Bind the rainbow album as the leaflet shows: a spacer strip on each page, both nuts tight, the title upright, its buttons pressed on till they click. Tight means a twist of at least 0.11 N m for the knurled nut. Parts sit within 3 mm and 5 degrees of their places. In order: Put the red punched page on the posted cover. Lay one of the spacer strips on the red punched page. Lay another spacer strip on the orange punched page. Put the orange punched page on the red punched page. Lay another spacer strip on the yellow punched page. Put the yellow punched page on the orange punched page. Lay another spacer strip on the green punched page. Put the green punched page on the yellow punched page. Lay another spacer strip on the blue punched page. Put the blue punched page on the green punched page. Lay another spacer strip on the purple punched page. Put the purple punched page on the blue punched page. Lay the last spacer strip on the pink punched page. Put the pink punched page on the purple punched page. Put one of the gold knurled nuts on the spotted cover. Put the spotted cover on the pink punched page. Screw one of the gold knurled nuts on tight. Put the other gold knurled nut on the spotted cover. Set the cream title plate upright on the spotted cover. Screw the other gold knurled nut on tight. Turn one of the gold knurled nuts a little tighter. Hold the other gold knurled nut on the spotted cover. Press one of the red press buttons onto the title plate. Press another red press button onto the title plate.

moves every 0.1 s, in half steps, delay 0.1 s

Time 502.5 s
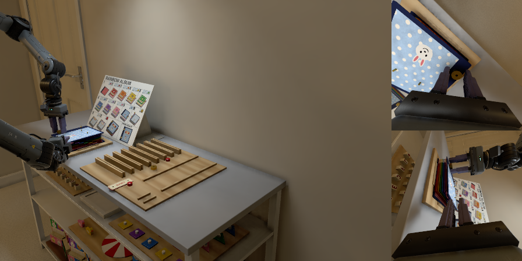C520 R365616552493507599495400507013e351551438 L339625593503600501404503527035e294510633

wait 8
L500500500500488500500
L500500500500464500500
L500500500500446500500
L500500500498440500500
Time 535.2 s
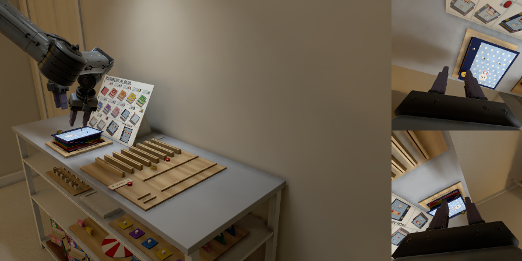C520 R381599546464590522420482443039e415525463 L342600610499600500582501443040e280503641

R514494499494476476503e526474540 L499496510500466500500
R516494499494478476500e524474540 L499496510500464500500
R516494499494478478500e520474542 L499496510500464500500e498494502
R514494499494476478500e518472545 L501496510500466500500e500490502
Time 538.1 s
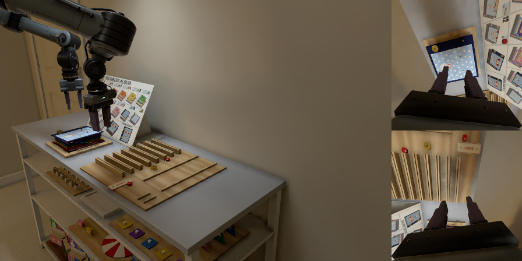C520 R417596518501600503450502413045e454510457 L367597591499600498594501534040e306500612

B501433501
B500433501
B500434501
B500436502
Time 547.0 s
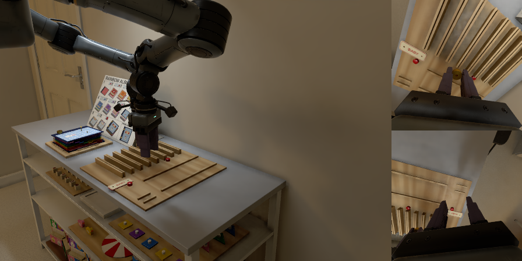C520 R463598470500600503470503404045e504506416 L447613528501600499537501593023e382517544

R465512515500464502500e489494539 L469474519498466500500e472486526
R463512515500464502500 L469478519498466502500e476478528
R463512515500464500500 L472480521500466500500e478476526
R463514515500464500500 L473482518500466500500e478476526
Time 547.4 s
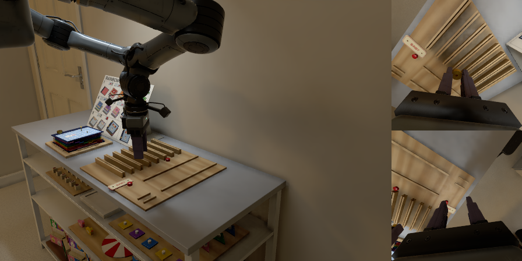C520 R455601475499600502501502400045e501505427 L439607533501600499508501600023e374512552

R463516517500464500500 L473486518500466500500e480476522
R464518519500464500500 L473490516498464500500e480480520
R462522523500464500500 L473490516498464500500e475488516
R462528527500464500500 L471492517500466502500
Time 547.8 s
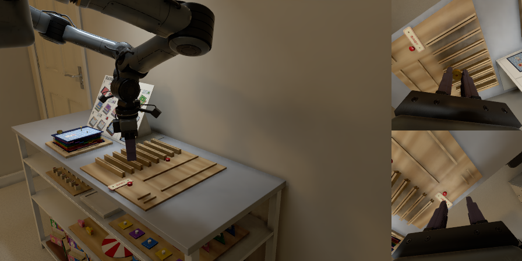C520 R447606479498600502530502404045e496508436 L433605537502600499480502598023e369508556

R462530529500466500500 L473492516500466500500
R464532529500466500500 L473494516500466500500e473490514
R464534529500466500500 L473494516500468500500e477480516
R466534527500468500500 L475494518500468500500e475486512
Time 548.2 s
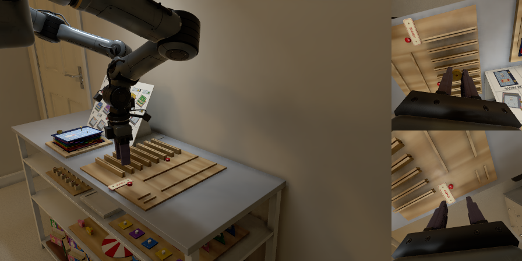C520 R439613486498600501554502416045e488511445 L427603540502600499456501590023e363506559

R470536523500472500500e466522523 L475494516500468500500
R477538518502476500500e471526515 L477494514500472500500
R485538513502484500500 L483496512500478500500
R491534511500490500500 L487498509500482500500
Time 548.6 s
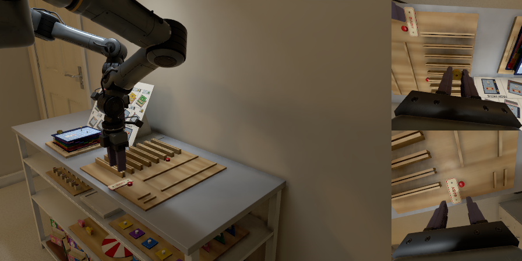C520 R433621491498600501568502427045e481516449 L422602543502600500437501578023e357506561

R494530504 L490498505500488500500
R496524500 L494498503500492500500
R500516500 L498500502
R500510500
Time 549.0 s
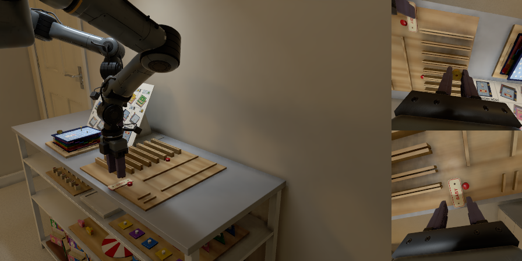C520 R432627491498600500570502429045e478518450 L420602544502600500432502573023e355506561

hold
hold
hold
hold
R500508500
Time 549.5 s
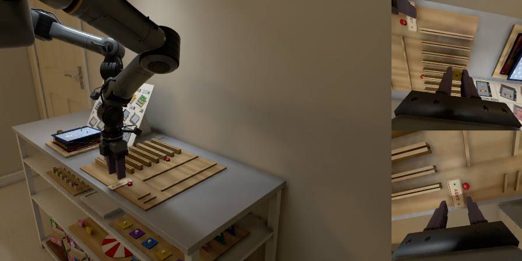C520 R432627491498600500570502428045e478519450 L420602544502600500432502573023e355506561

R500516500500498500503
R500520500
R500522500
R502524498
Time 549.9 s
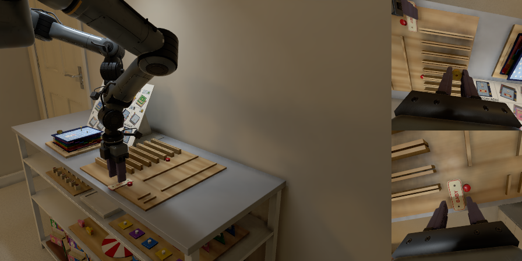C520 R433632491498600500570502429048e476521450 L421602544502600500432502573023e355506561

R500522498500500500495
R502516500
R502508500
R502504500500500500505
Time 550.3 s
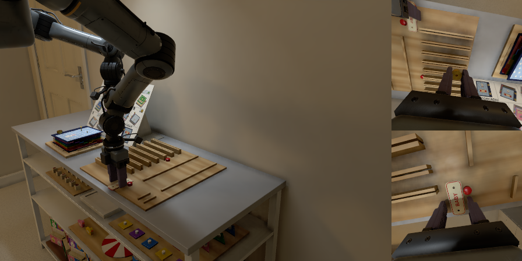C520 R433635491498600500570502429048e475522449 L420602544502600500432501574023e355506561

hold
hold
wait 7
R500502500
hold
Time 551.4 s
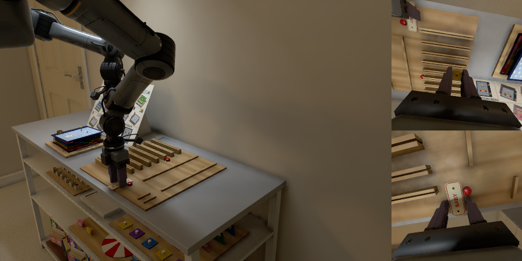C520 R433636491498600500570502429043e475523449 L421602544502600500432502573023e355506561

R498502500
R500502500
R500502500
R500502500
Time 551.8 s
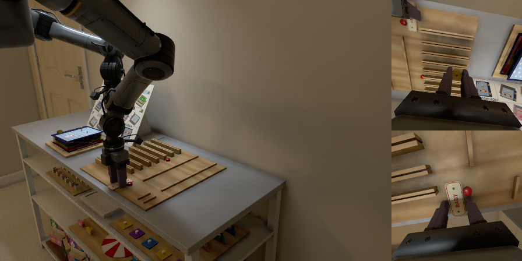C520 R433636491498600500570502429043e474523449 L421602544502600500432502573023e355506561

R500502500
R500502500
R500502500
R500502500
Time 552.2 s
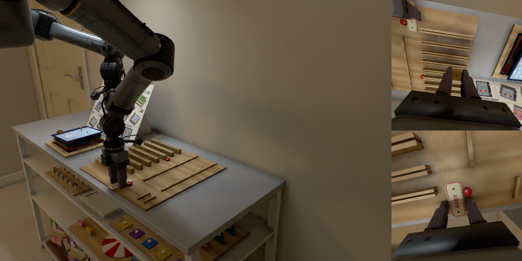C520 R433637491497600500571502429043e474523449 L421602544502600500432502574023e355506561

R500502500
R502504500
R500500500
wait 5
R500500500500500500496
hold
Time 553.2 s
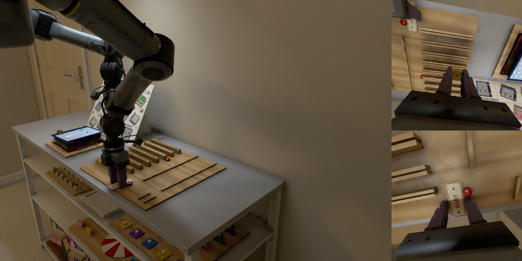C520 R433637491498600500570502429043e474523449 L421602544502600500432502574023e355506561

hold
R500500500500500500496
hold
R500500500500500500496
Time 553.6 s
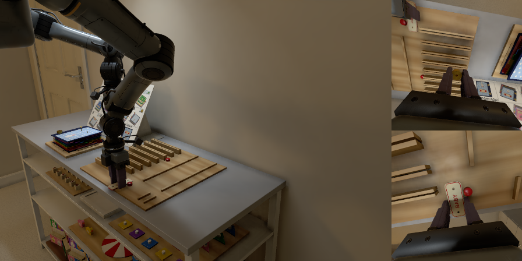C520 R433637491498600500570502429035e474523449 L421602544502600500432502574023e355506561

hold
R500500500500500500496
hold
R502500500500500500496
hold
R500500500500500500506
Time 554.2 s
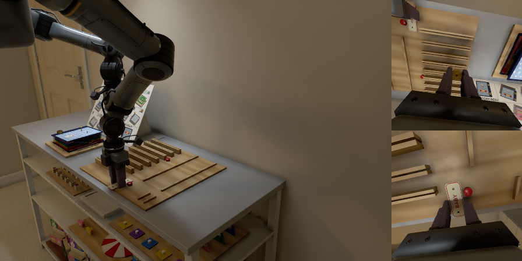C520 R433637491497600500570502429031e474523449 L420602544502600500432502573023e355506561

hold
hold
R500498500
R500494500
R500490500
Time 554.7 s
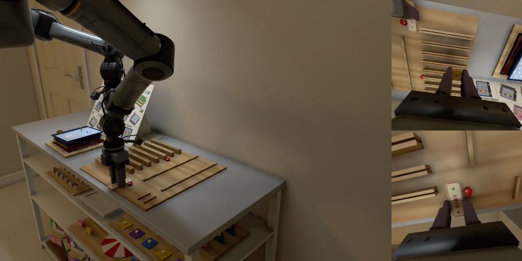C520 R433636491497600500570502429030e474523449 L420602544502600500432502574023e355506561

R500488500
R500484500
R500480500
R500476500
